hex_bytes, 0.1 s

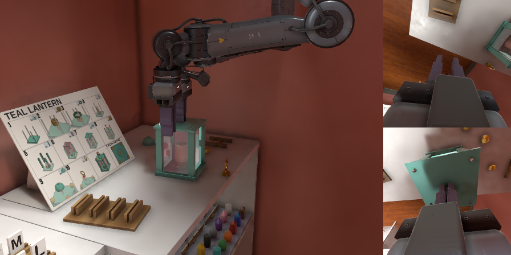R -35 334 1180, 0 100 0, 32 0 95, 7. L -57 279 883, 0 100 0, 19 0 98, 24. Base. Camera 522, 0 30 96, 100 0 0

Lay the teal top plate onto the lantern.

800800800800800800ADB800800800800800800BF4800800800
